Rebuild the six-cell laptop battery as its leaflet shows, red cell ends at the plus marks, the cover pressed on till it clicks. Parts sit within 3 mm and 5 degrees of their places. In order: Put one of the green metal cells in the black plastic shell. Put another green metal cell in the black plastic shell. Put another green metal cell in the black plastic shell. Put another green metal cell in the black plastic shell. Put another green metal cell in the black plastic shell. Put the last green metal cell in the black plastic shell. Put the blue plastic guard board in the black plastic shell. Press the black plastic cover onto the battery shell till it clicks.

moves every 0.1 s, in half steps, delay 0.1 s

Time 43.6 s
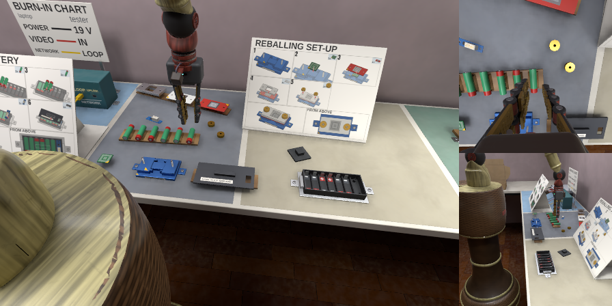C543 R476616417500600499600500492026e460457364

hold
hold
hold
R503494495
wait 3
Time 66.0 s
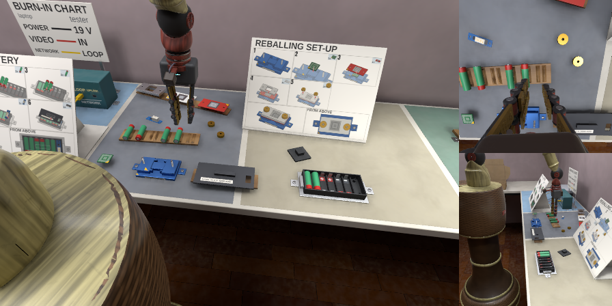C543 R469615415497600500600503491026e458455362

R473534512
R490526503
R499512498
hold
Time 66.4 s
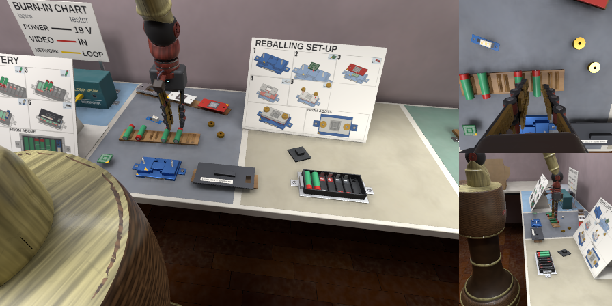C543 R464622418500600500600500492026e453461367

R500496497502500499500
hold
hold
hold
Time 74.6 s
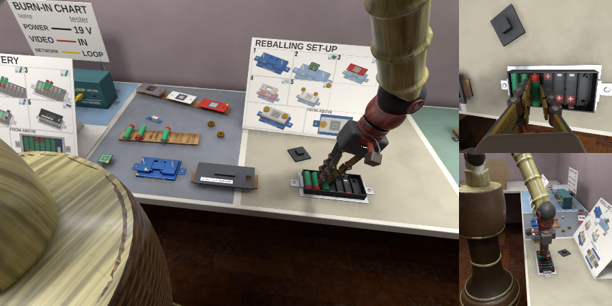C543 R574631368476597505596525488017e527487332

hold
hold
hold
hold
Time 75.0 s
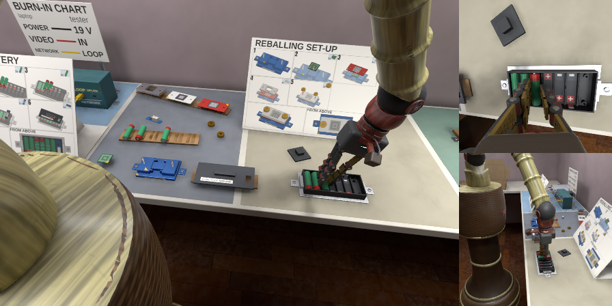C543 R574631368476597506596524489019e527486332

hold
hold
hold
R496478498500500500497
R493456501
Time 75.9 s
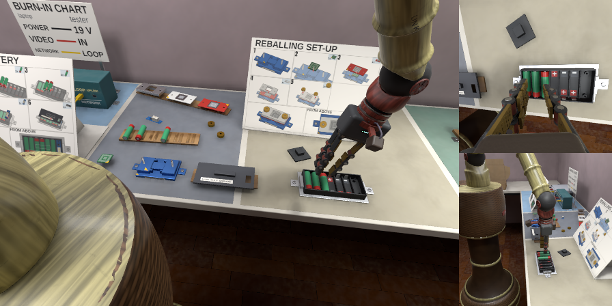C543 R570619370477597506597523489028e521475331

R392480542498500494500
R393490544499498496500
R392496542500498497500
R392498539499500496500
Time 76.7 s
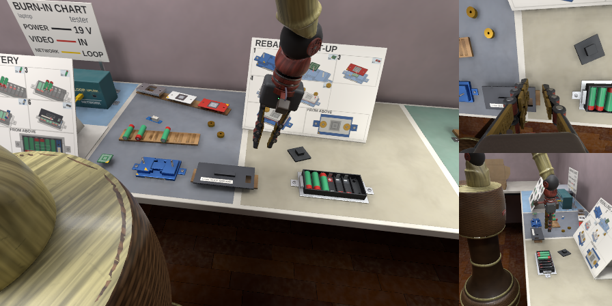C543 R528613388485599503598515490026e495458344

R392496542500500497500
R391496541499500496500
R392496542499498496500
R392496542499498496500
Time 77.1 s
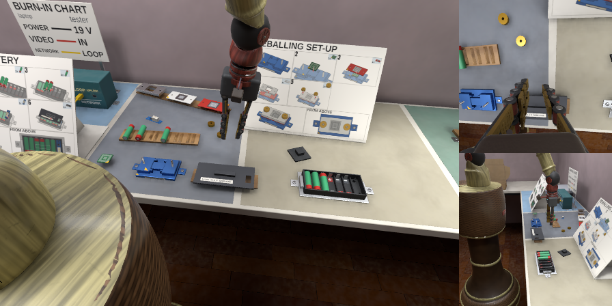C543 R505613397489599502599511490026e482454350

R394496541499500496500
R394498541500500497500
R395496542502498496500
R395498542500498497500
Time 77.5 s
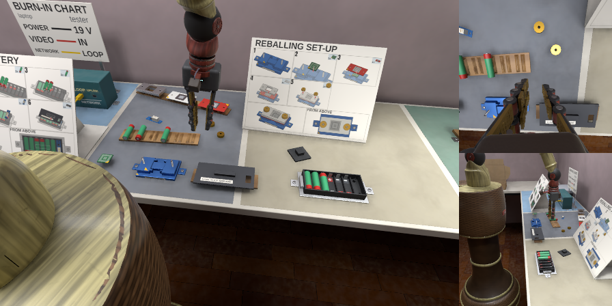C543 R483613406493600501599507490026e467453357

R397502541499500496500
R404510538499500496500
R423522530500498497500
R444532520500498497500
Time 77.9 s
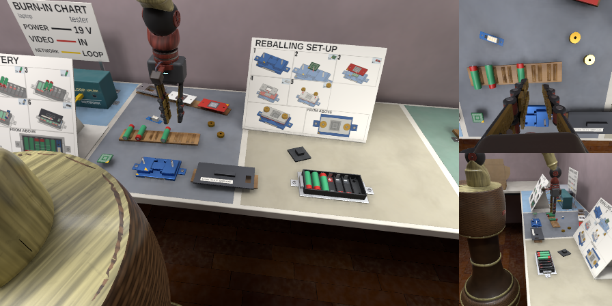C543 R461615415498600500600502491026e452454363

R471534509
R490526503502500499500
R500514497
hold
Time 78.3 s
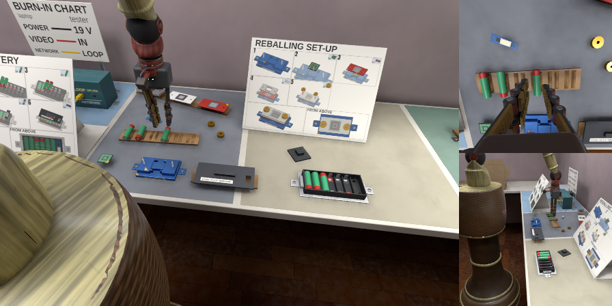C543 R453622418500600500600500492026e447460368

hold
hold
hold
hold
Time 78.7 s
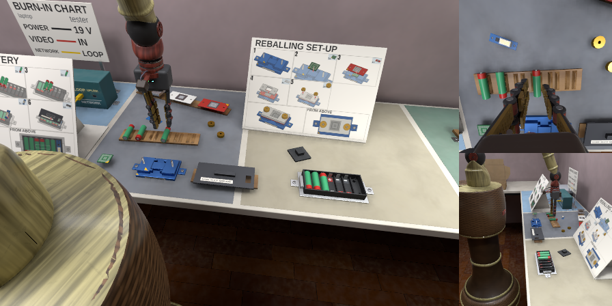C543 R453622418500600500600500492026e447460368

R503496497
R505496496
hold
hold
Re503506516
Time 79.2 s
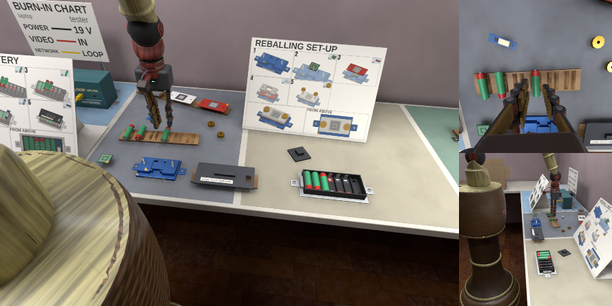C543 R454622418500600500600500492026e447460368

hold
R500508497
R502532496
R502546496
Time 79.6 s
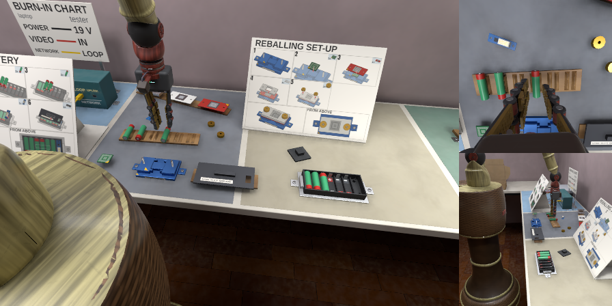C543 R454624418500600500600500492026e447460369

R500542497
R500524500
R501510494
hold
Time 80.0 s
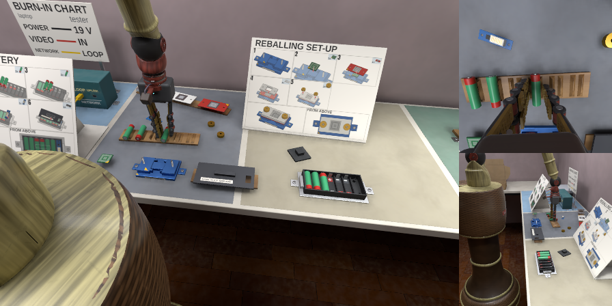C543 R454632418500600500600500492026e447467373

hold
hold
R502496499500500500474
hold
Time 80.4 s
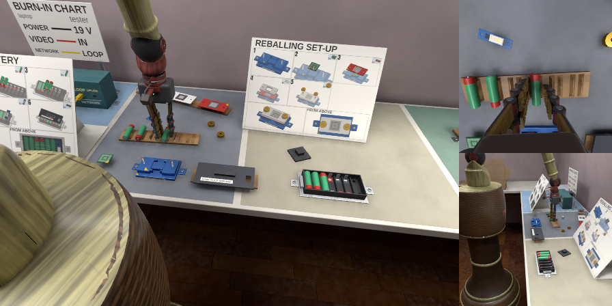C543 R454632418500600500600500492026e448467373

hold
hold
hold
hold
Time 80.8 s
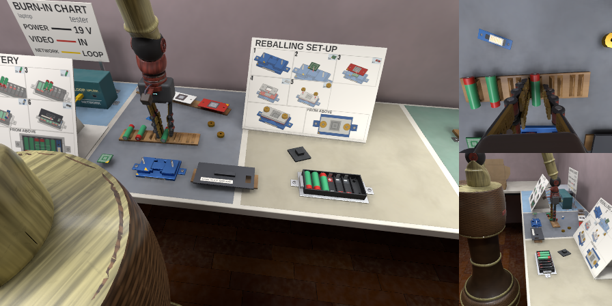C543 R454632418500600500600500492021e448467373

hold
hold
hold
hold
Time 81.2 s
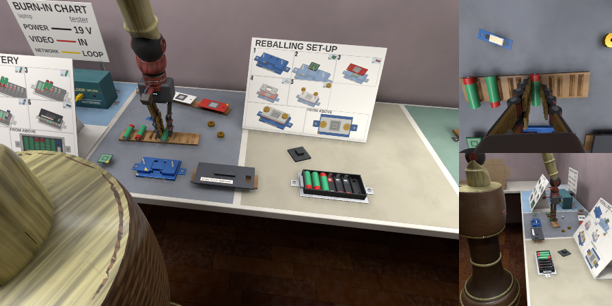C543 R454632418500600500600500492017e448467373

hold
hold
R500476497
R503454497
R519424492
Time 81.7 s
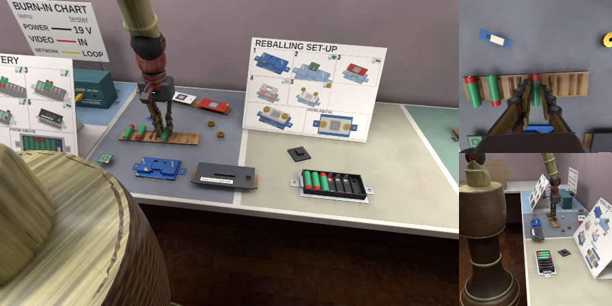C543 R454629418500600500600500492017e447466372

R540414480500502503500
R567426471499502506500
R589454463
R602480460499500506500
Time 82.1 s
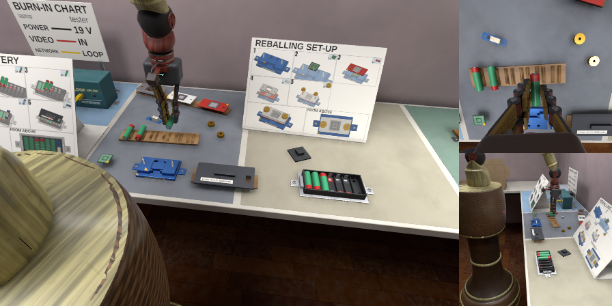C543 R461616415498600501600502491017e452454364

R606492459
R607498456501502504500
R604496456500502503500
R602496454500502503500
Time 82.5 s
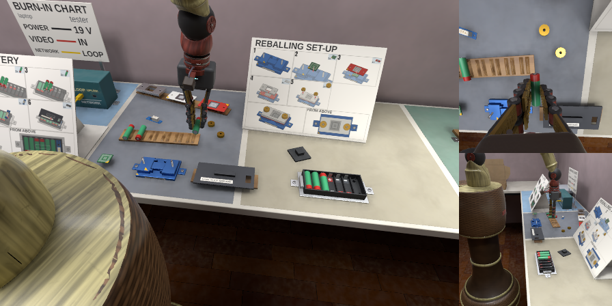C543 R485613406493600501599507490017e467453358

R604496456500500503500
R607498456501500504500
R607498456501502504500
R604498456500502503500
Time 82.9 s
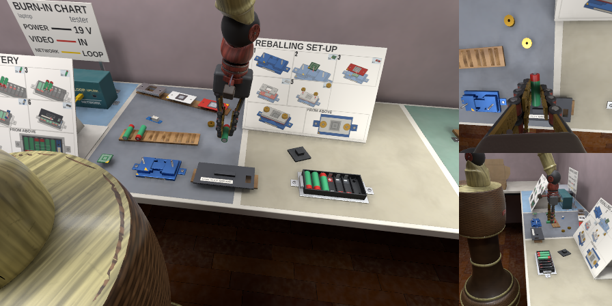C543 R507613397489599502599511490017e481454352

R603496459500500503500
R603496459500500503500
R602498457498502504500
R602498457500502503500
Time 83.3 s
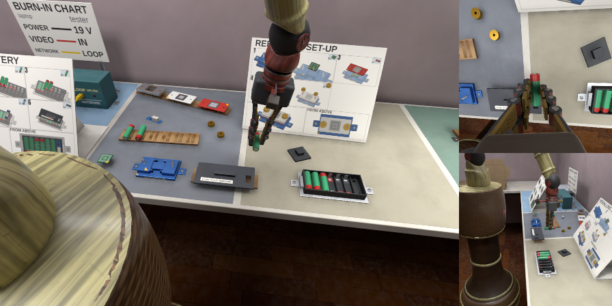C543 R526613389486599502599514490017e494457345

R603496459500500503500
R602496457501500504500
R602496457501502504500
R601498459500502503500
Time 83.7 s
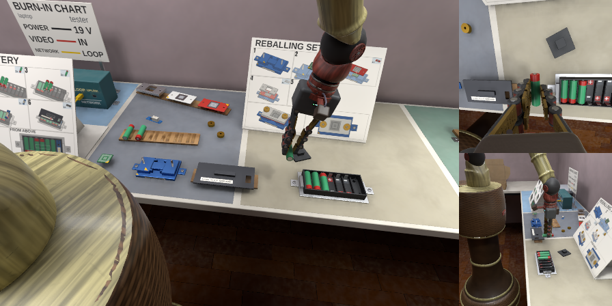C543 R551613379482598502598518489017e507463339

R599500460500500503500
R598510461500500503500
R590522462500502503500
R567538471500502503500
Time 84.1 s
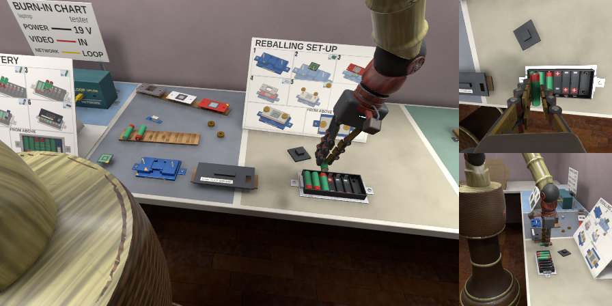C543 R572615371478598502597522488017e519472333

R540546483500500503500
R515542493501500502500
R503528497
R497512497
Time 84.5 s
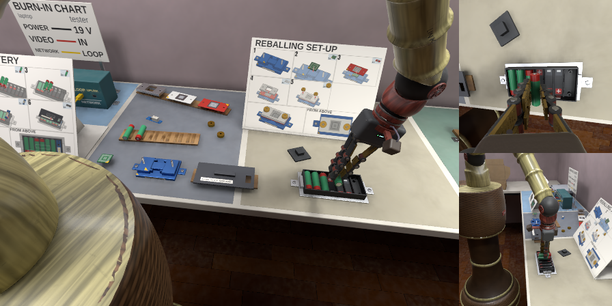C543 R580625367475597503596525488017e527484331

hold
hold
hold
hold
hold
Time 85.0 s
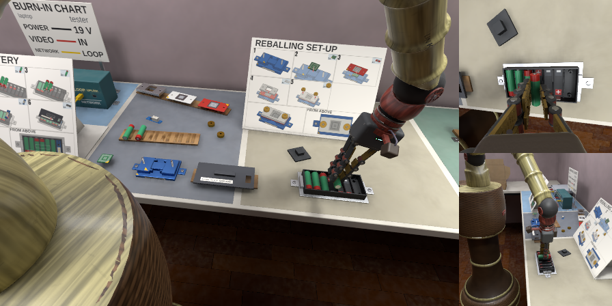C543 R580626367476597503596524488017e528486331

R494496499
R493496501
hold
hold
hold
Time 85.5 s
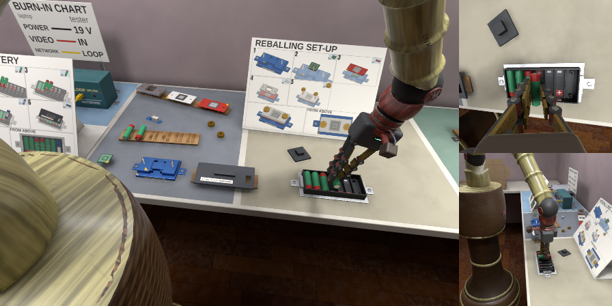C543 R580626368476597503596524488017e527485331

R497504500503500500500
R497512500
R496518498503500500500
R497518500
R497514500
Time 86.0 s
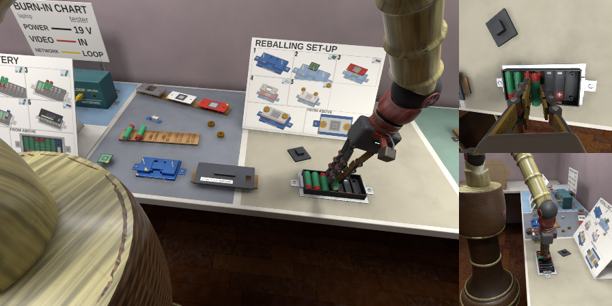C543 R580629368476597504596525488017e528488331

R497510500
hold
hold
hold
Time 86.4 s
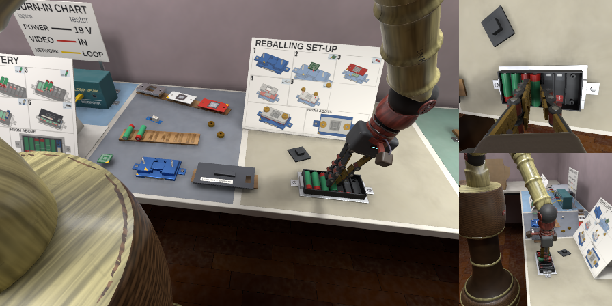C543 R580631368476597505596525488017e529490331

hold
R499498498500500500512
hold
hold
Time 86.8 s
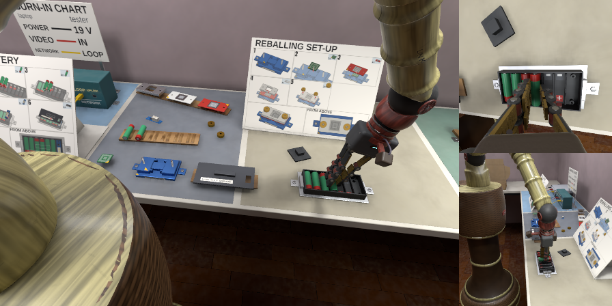C543 R580631368476597505596525488017e529490331

R496498498
hold
hold
hold
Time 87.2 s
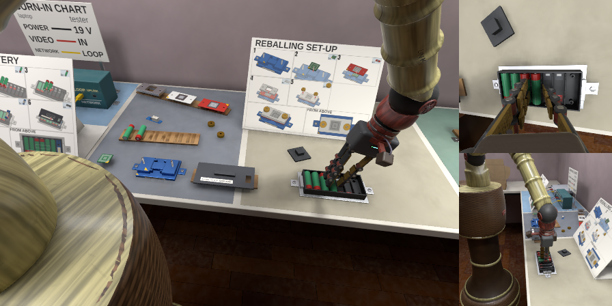C543 R580631368476597505596525488029e529490331

hold
R494478499502500499497
R492454499
R477422506500500497500
R455410514
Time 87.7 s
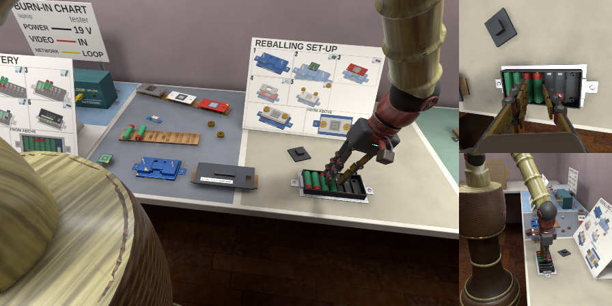C543 R579628368476597505596524488029e528486330

R425426525499498496500
R402456532497498497500
R390480536497498497500
R390492539499500496500
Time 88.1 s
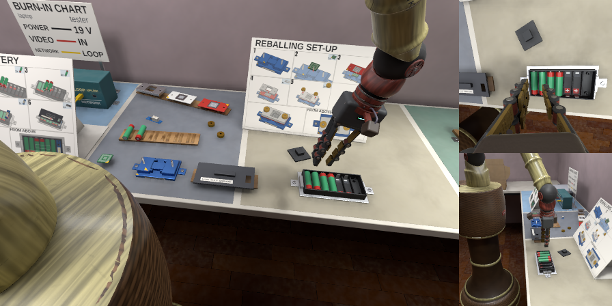C543 R566614372479598505597521489026e517470333

R388496538499500496500
R387496536
R390496536500498497500
R390496536500498497500
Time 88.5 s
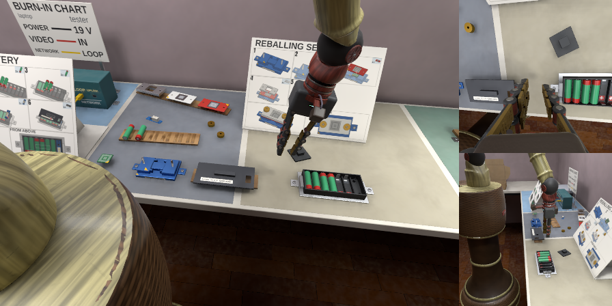C543 R543613381482598503598518489026e505461339

R388496538499500496500
R388496538499500496500
R388496538500498497500
R390496536500498497500
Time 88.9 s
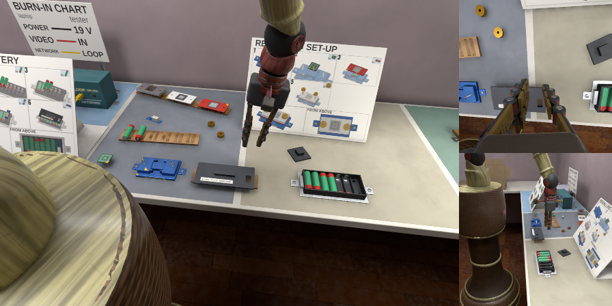C543 R520613389486599502598514489026e491456345

R389496535500500497500
R388496538500500497500
R390496539500498497500
R390498536500498497500
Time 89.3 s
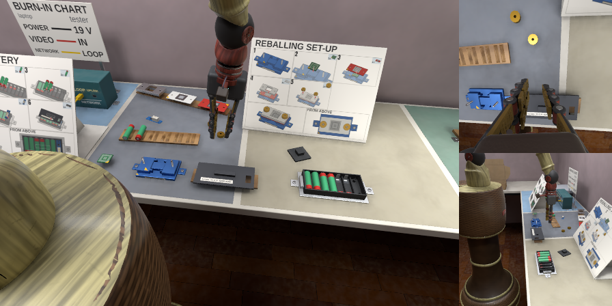C543 R497613397489599502599511490026e477453351

R391496535500500497500
R391496535500500497500
R391496538500500497500
R390498536500498497500
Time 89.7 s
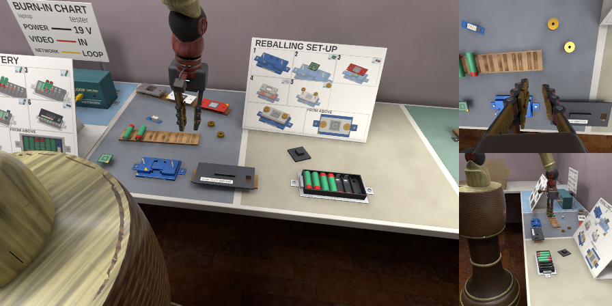C543 R474613405493600501599507491026e462451357

R393498537500498497500
R394496538500500497500
R396500537500500497500
R400508533
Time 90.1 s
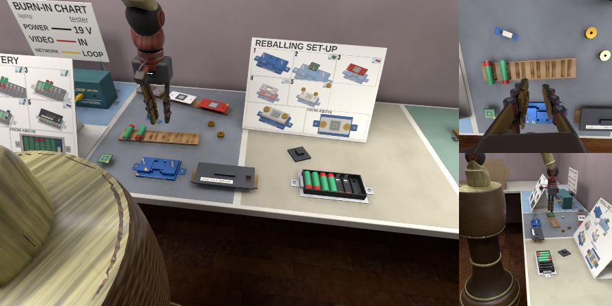C543 R451613413496600501600504491026e447452362

R419524525499498498500
R443532519500500497500
R471534509500500497500
R490526503
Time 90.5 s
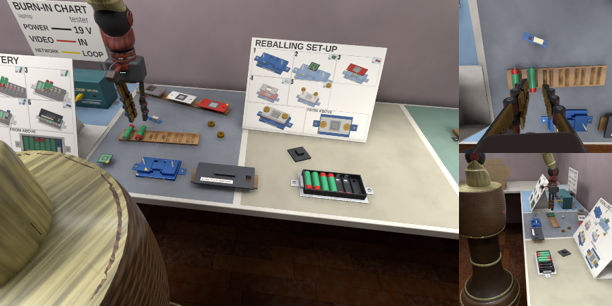C543 R434618420499600500600501492026e435457367

R499514498
hold
hold
hold
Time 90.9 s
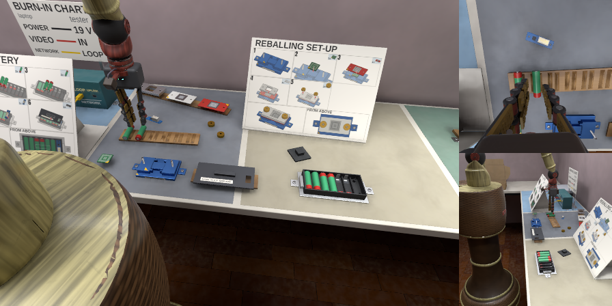C543 R432622420500600500600500492026e433460369

hold
hold
R503496497
R505496496
R505496496
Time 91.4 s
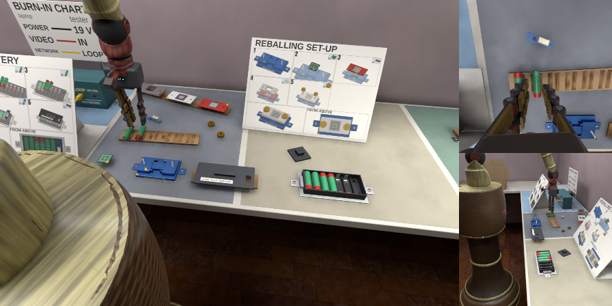C543 R432622420500600500600500492026e434460369

hold
hold
hold
R499522496
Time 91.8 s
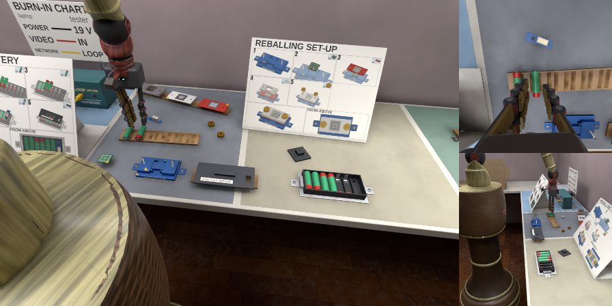C543 R433622420500600500600500492026e434460369

R501544494
R501550492
R502534496500500500500
R500514497
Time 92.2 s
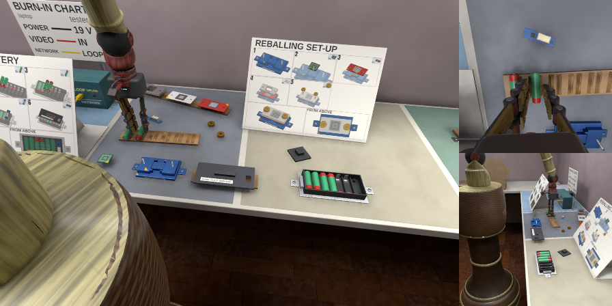C543 R433631420500600500600500492026e434466372

hold
hold
hold
R502498499500500500474
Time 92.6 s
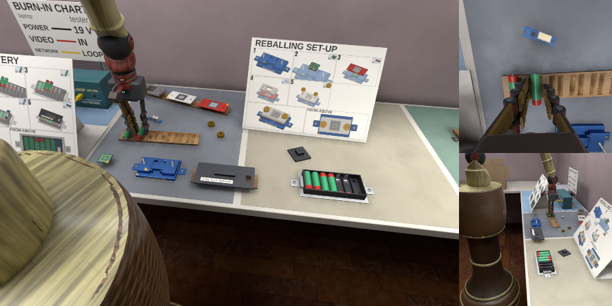C543 R433632419500600500600500492026e434468373

hold
hold
hold
hold
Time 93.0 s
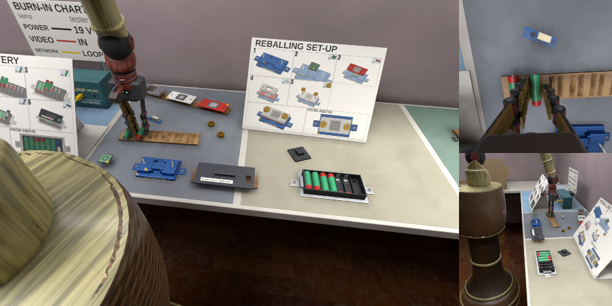C543 R433632420500600500600500492026e434468373

hold
R500496497
hold
hold
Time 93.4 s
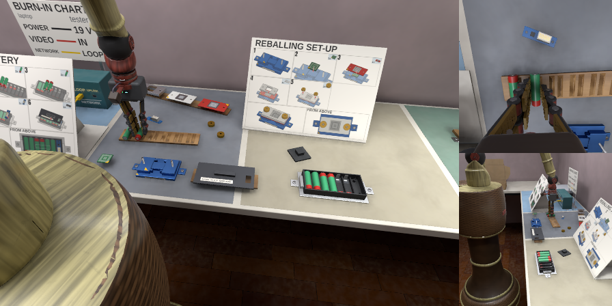C543 R433632420500600500600500492017e434468373

hold
hold
hold
R500476497
R505452496
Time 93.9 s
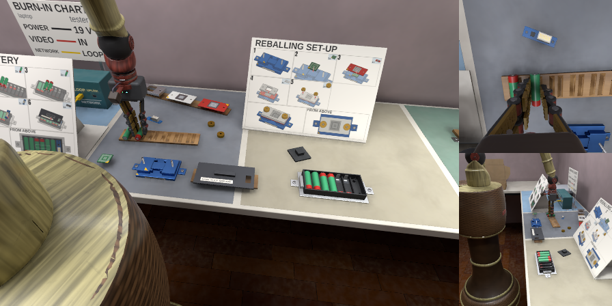C543 R433632420500600500600500492017e433468373

R521424493
R543414483500500503500
R569426474
R593454465498502504500
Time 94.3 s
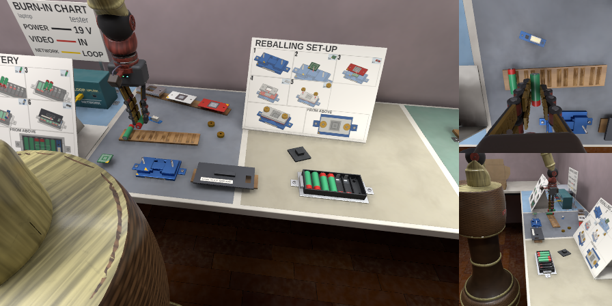C543 R438617418499600501600501492017e437457367

R606480462498502504500
R607494463501502504500
R608498461500500503500
R608496461500500503500
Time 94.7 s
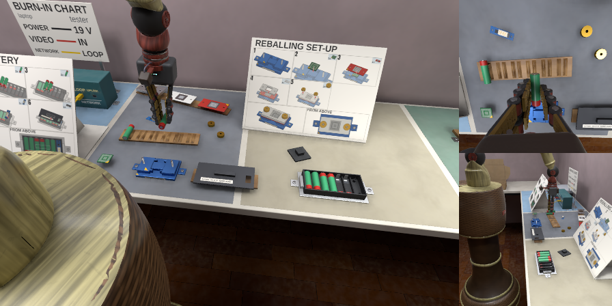C543 R460614410495600501599505491017e450452361

R608496461500500503500
R608498461500502503500
R609498462501502502500
R609498462501502502500
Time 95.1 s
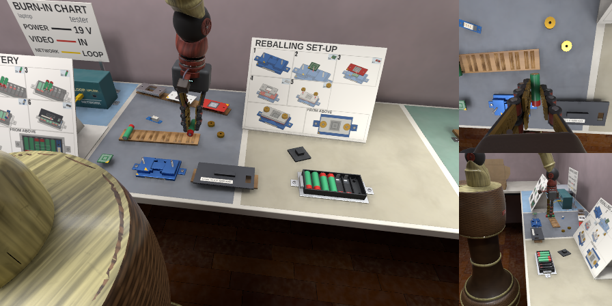C543 R479613404492600501599508490017e465452356

R608498461500500503500
R608498461500500503500
R609496462500500503500
R608498461500502503500
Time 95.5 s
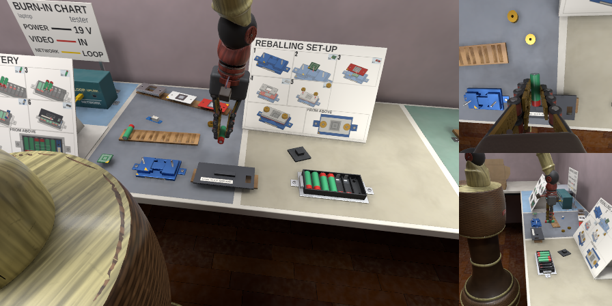C543 R504613395489599502599511490017e480454350

R607496463500502503500
R607496463500500503500
R607496463500500503500
R606498462500502503500
